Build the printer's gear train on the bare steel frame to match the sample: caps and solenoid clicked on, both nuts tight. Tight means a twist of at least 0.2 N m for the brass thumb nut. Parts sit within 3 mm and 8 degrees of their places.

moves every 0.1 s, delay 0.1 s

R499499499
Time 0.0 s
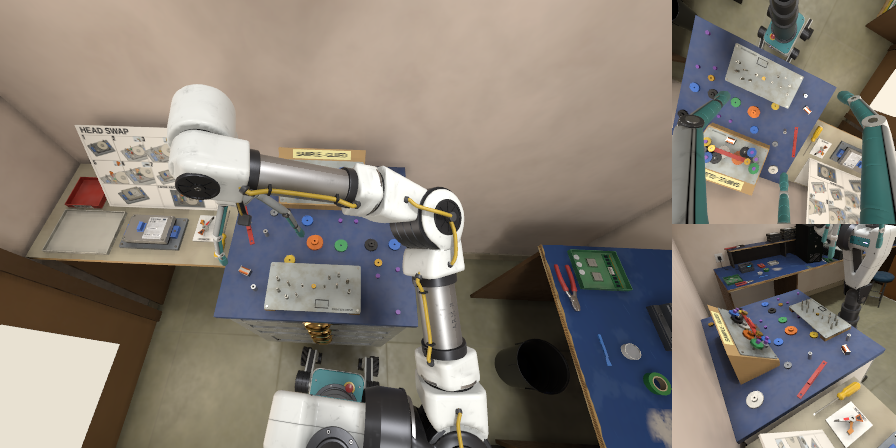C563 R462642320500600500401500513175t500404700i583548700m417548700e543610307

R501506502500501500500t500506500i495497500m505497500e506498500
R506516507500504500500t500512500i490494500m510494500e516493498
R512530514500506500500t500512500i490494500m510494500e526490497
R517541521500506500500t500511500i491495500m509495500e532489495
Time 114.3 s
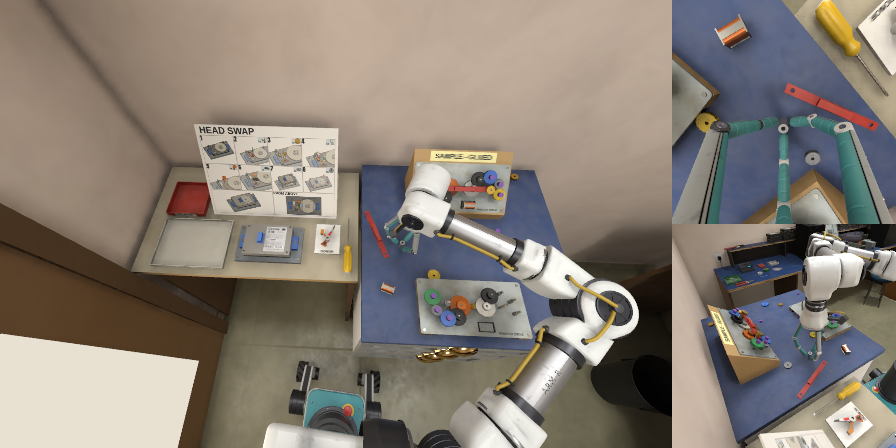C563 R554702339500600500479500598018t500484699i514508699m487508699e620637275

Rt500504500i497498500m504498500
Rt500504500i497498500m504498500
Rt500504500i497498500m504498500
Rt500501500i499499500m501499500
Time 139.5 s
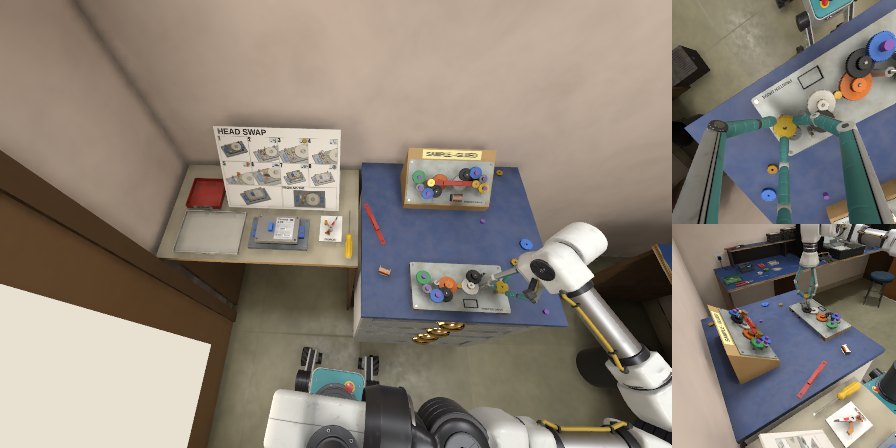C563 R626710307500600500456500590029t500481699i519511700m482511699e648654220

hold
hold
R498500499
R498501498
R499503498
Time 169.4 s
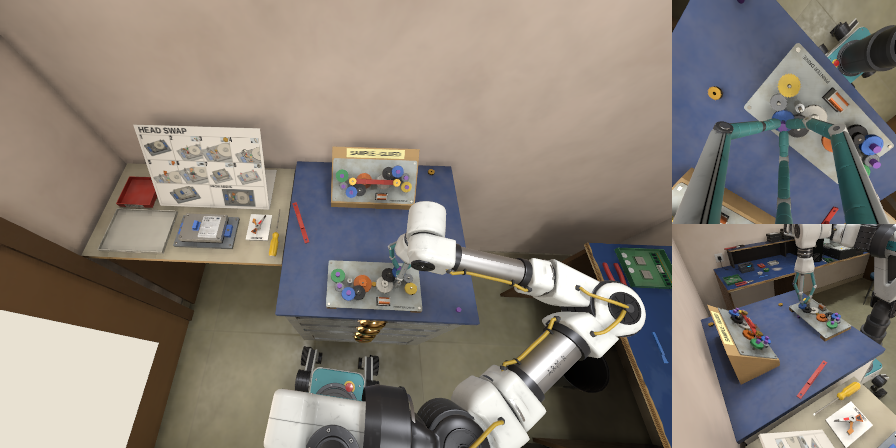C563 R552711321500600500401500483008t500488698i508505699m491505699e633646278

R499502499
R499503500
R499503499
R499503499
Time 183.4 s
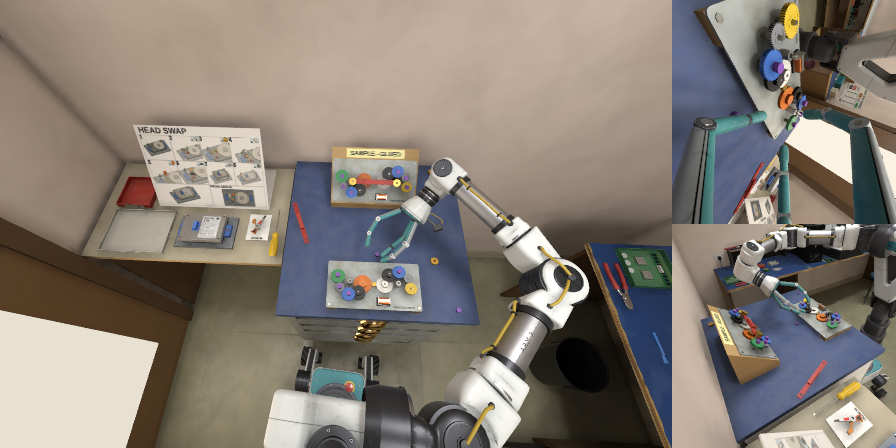C563 R537707334439556445442420482056t500467699i531518700m470517700e621654292

R498504501501510481500t500511500i489493500m511494500
R498504501502511481500t500505500i495497499m505497499e501482498
R498504501502511482500t500503500i494497500m505497500e501481497
R497504501502512482500t500503499i495497498m505497498e500479497
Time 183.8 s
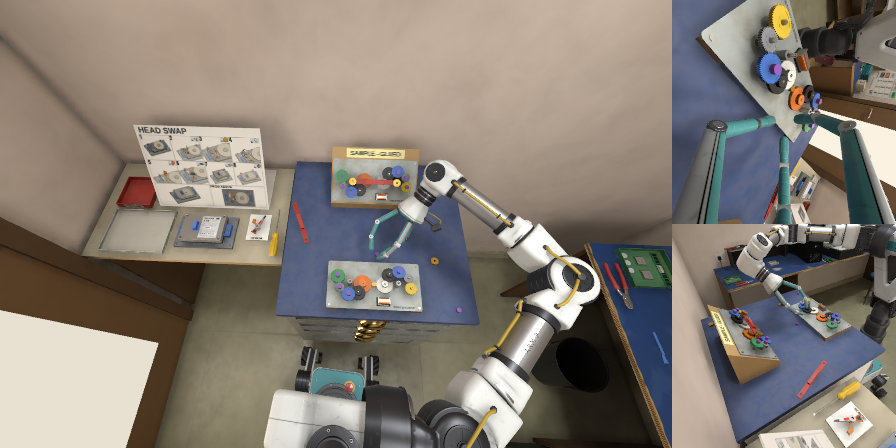C563 R537710335447571453424436490031t500479699i520511700m481511699e622647291

R497503501502512482500t500508498i490494497m510494497e499483498
R497504501503512483500t500501500i499499500m501499500
R497504501504513483500t500498501m497502501
R497505501504513483500m495503502
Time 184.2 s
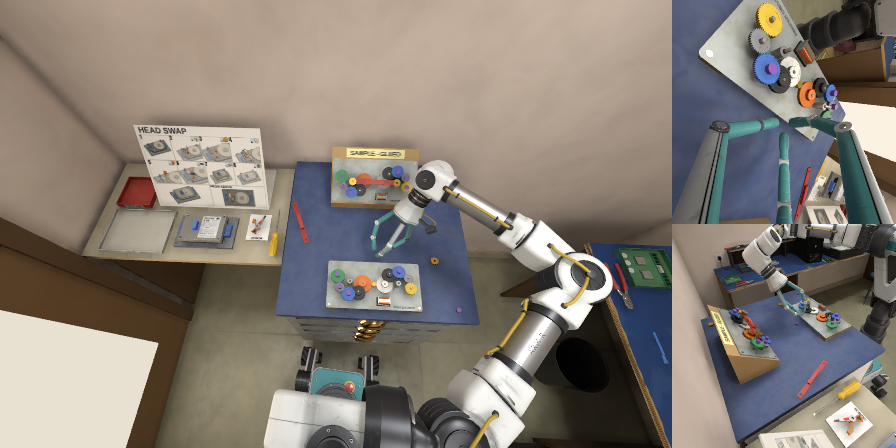C563 R537713336457582462411454501019t500483699i514508698m487507698e622642290

R497504500504514484500
R497504501505514484500i501501500e496482499
R497505501505514485500e495481499
R497505500506514485500
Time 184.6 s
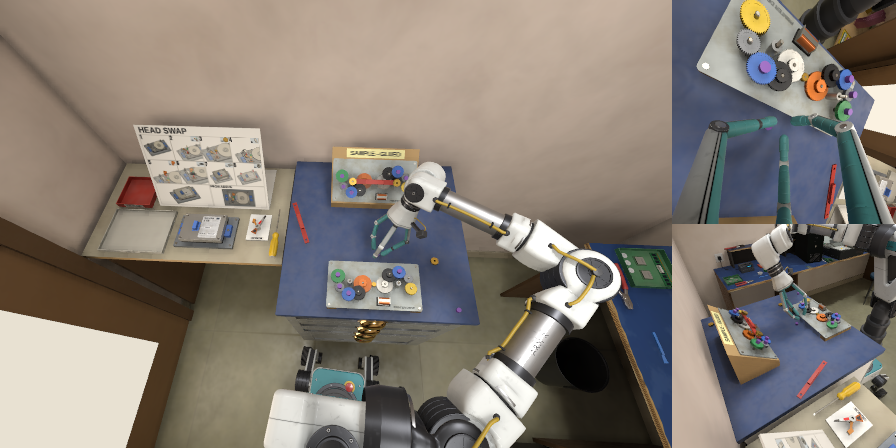C563 R538716338469591472405472515025t500481699i516509699m483510699e620635290

R497506500506515486500
R497505501507515486500
R497505500507515487500
R497505499507515487500
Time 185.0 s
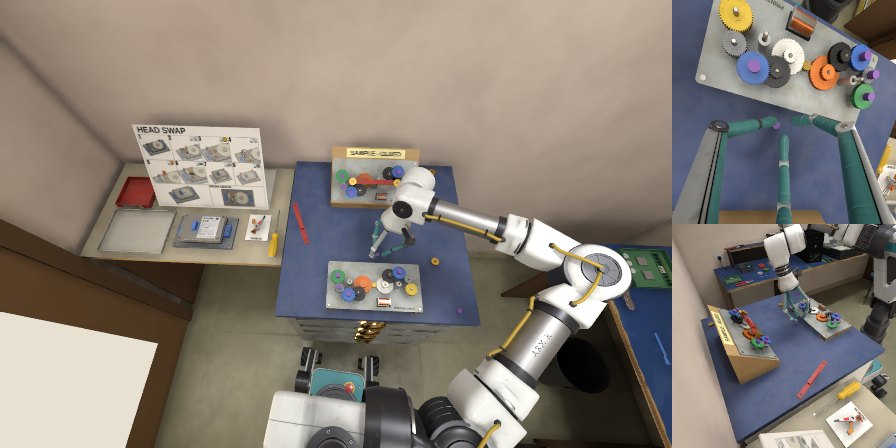C563 R538717338481597484406487531026t500481699i517510699m483510699e617628290

R497506499508516487500
R497506499509516488500
R497507498509515489500
R497511499506510492500e491492505
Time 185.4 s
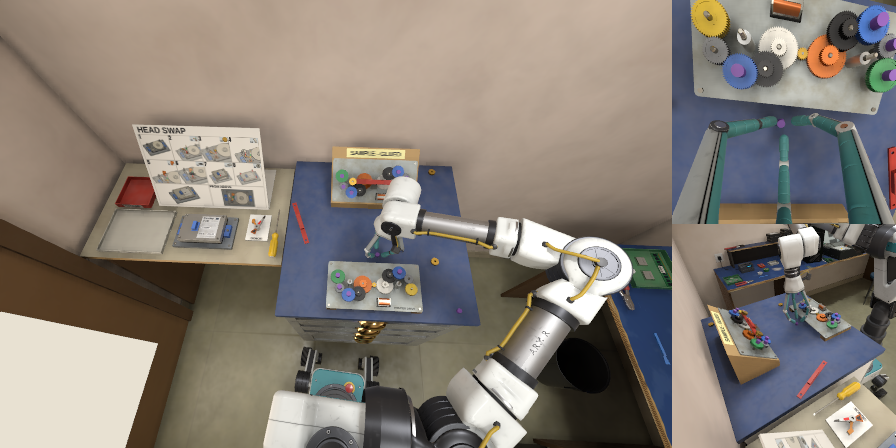C563 R538720339495600496412497547026t500481699i517510699m483510699e614624291

R498514499
R498512499501502498500
R499506499
hold
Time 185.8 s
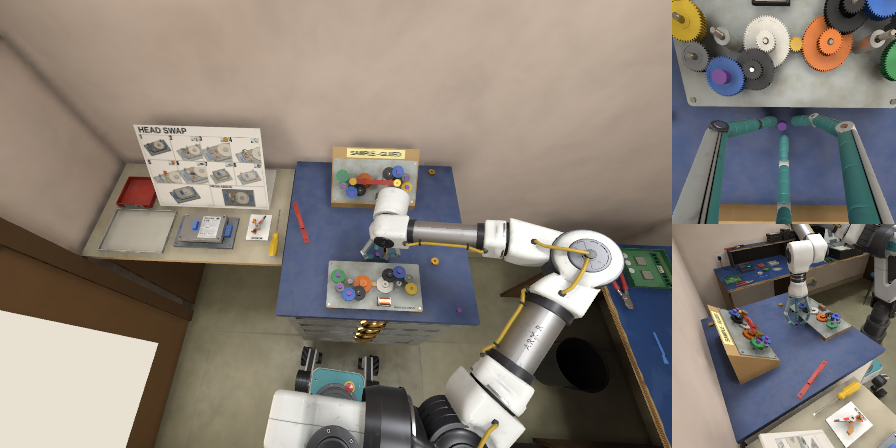C563 R538725340500600500415500553026t500481699i517510699m483510699e612624293

hold
R500499500t500503500i498499500m502499500
R501499500t500505500i496498500m504498500
hold
Rt500505500i496497500m504498500
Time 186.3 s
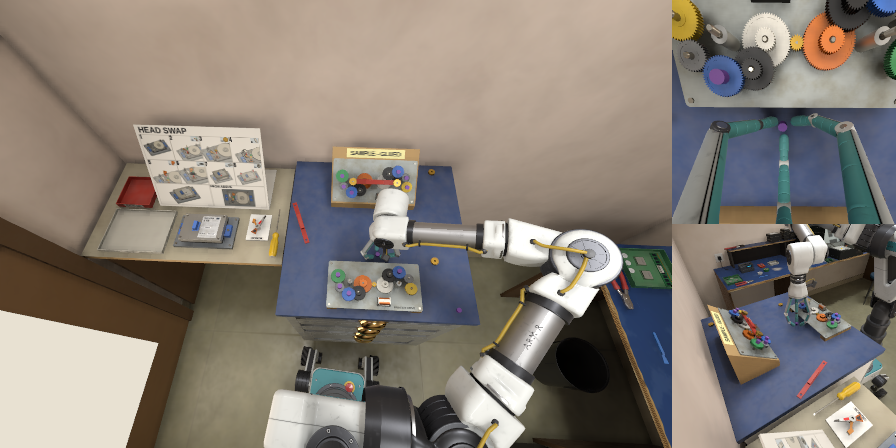C563 R539725340500600500416500554019t500485699i514509699m486508699e612624293

Rt500505500i496497500m504498500
Rt500505500i496497500m504498500
Rt500505500i496498500m504497500
Rt500503499i496498499m504498499
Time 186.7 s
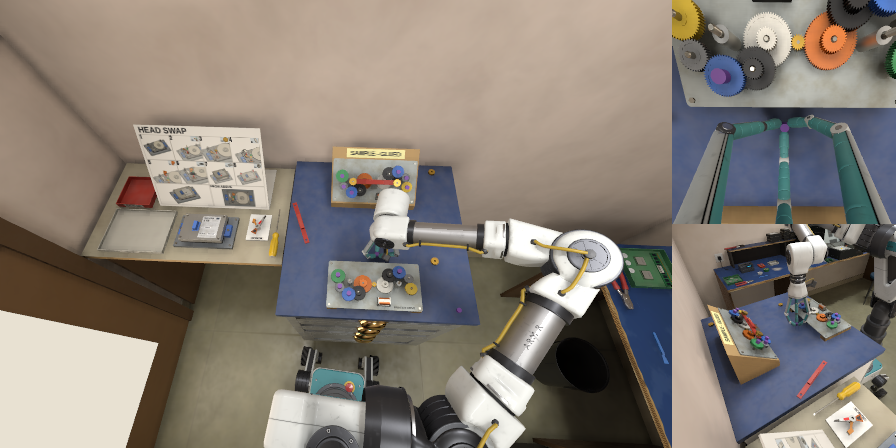C563 R539725340500600500416500554011t500489700i511506700m489507700e612624293

Rt500506497i491495496m509495496
Rt500510495i486492493m514492493
hold
R500497499
